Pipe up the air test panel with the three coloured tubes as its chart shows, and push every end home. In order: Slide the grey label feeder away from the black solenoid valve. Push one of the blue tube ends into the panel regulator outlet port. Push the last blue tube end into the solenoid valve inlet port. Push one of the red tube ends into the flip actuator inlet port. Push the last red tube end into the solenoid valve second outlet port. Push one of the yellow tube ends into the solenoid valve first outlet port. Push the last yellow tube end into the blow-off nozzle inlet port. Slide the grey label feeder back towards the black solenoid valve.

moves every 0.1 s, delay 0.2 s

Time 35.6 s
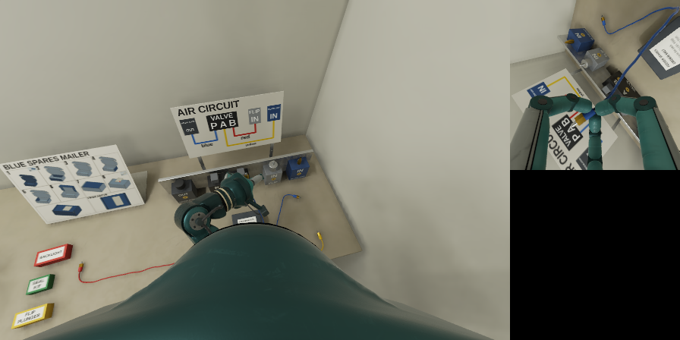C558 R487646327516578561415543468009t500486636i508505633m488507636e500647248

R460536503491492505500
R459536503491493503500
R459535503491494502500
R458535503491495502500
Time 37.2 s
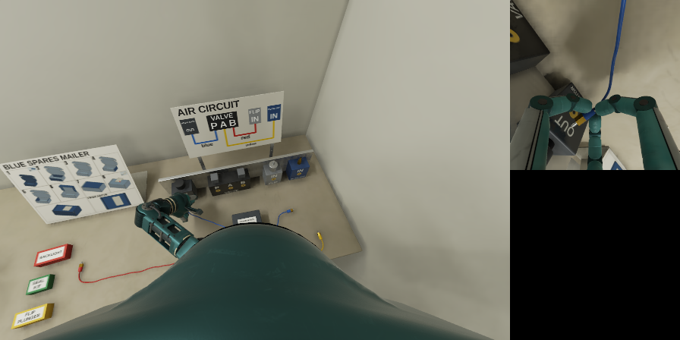C558 R423707331495596526427514433009t500486636i508505633m488507636e466637269

R500514503
R500507502
hold
hold
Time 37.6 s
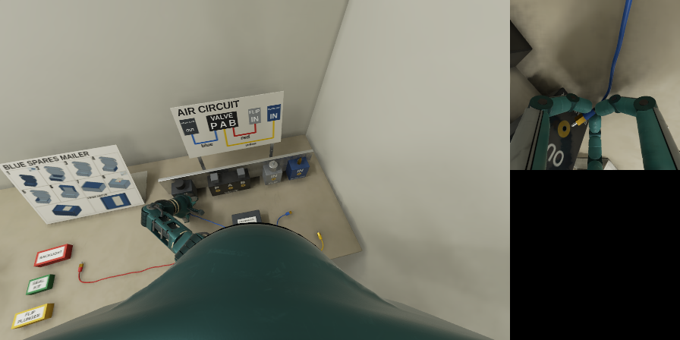C558 R422714333494597525427513432009t500486636i508505633m488507636e463635272

hold
R499499504498501500500
R498498508496501499500
R497498510
R498499508
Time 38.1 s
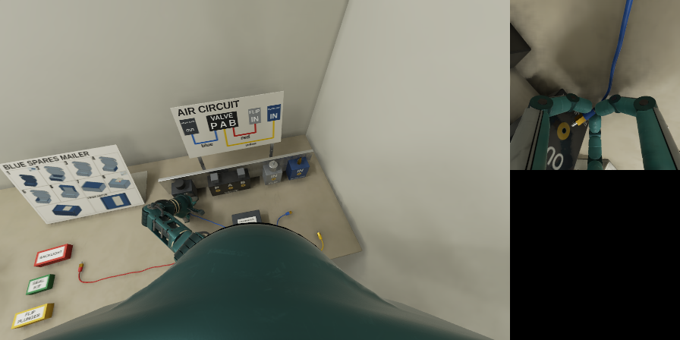C558 R422714334494597523427512433009t500486636i508505633m488507636e461633275

R499499505
R499497504502500501500
R499494502505500501500i499500499m507497495
R499491501508500502500
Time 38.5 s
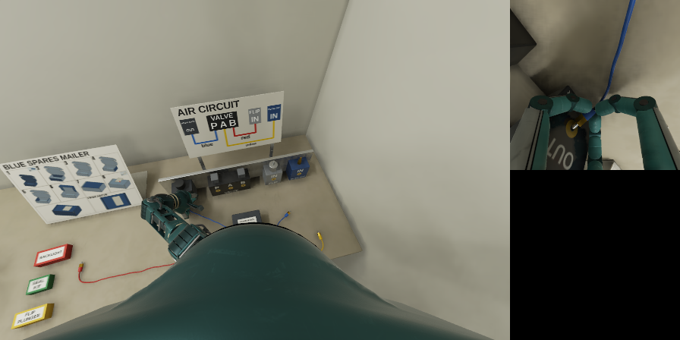C558 R422713337495597522427512433009t500486636i508505633m488507636e460631277

R499489502509500503500
R498488503509500503500
R498491503509500502500t500505497i498499500m507496496
R498492505508500502500
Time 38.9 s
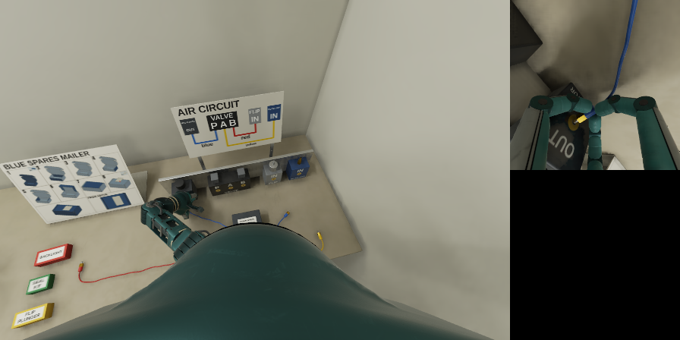C558 R422711337492594532427516434008t500486636i508505632m488507636e465636271

R498494507506500502500
R497495509505500502500
R496495511
R495493513
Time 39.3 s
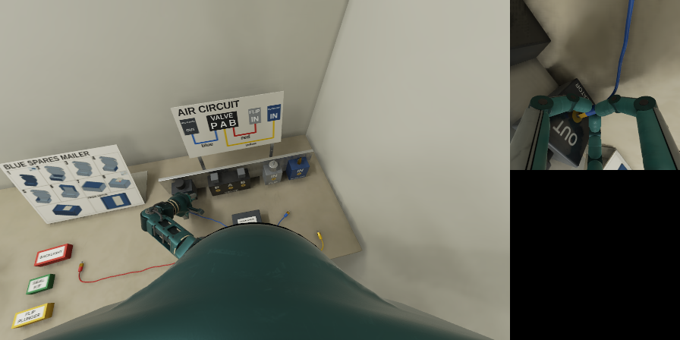C558 R422709337491591540426521435009t500486637i508505632m488507638e466637270

R495493514
R496492513
R496491513
R496490513
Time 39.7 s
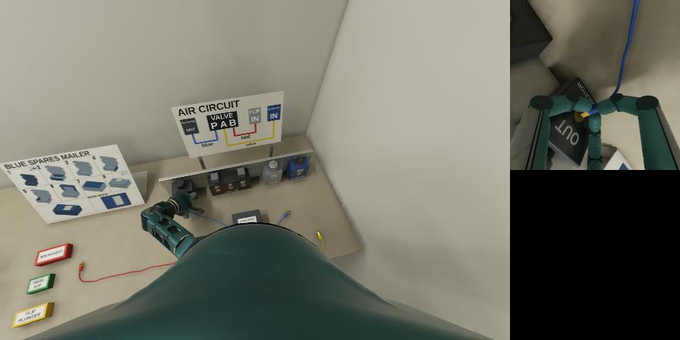C558 R421709339490591540427521435011t500486637i511506633m487507638e466637271

R496489513
R496489512
R497493506t500507496m508495493
R499497500
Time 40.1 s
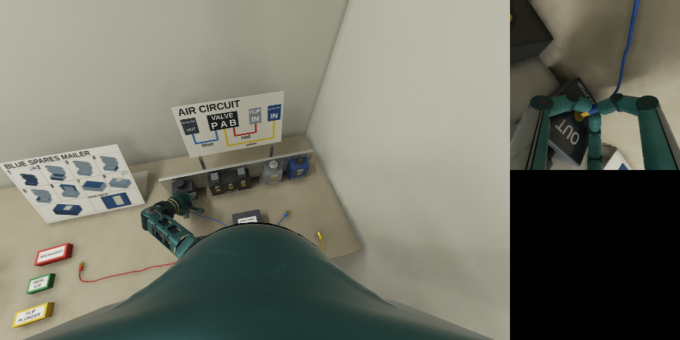C558 R422708339491591540427521435011t500485638i511506633m488507638e466637271

R500501498
R501501499
hold
R500501499
